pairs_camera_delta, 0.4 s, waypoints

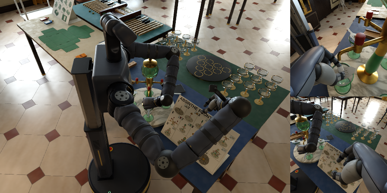R 258 50 915, -46 46 76, 45 -62 64, 14, tips 15 26 124, 15 68 125, 6 43 74, -9 41 66, -22 39 59. L 23 46 1404, 2 25 97, 100 8 -4, 4, tips 15 -34 124, 16 -60 125, 7 -45 63, -10 -43 56, -22 -42 51. Base. Camera 1193, 2 -72 -70

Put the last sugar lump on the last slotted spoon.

R: position x=-1 y=+0 z=+1 rotation rx=-0.1 ry=-0.4 rz=-0.5 grip=+1 thumb thumb_x=+0 thumb_y=+0 thumb_z=+0 index index_x=+0 index_y=+0 index_z=+0 middle middle_x=+0 middle_y=+0 middle_z=+0 ring ring_x=+0 ring_y=+0 ring_z=-1 little little_x=+0 little_y=+0 little_z=-1 | L: position x=+0 y=+1 z=+1 rotation rx=+0.0 ry=-0.1 rz=-0.1 grip=-4 thumb thumb_x=+1 thumb_y=-10 thumb_z=-3 index index_x=+2 index_y=+9 index_z=-3 ring ring_x=+0 ring_y=+1 ring_z=+0 little little_x=+0 little_y=+0 little_z=+0 | base forward=+0 left=+0 turn_left=+0.1
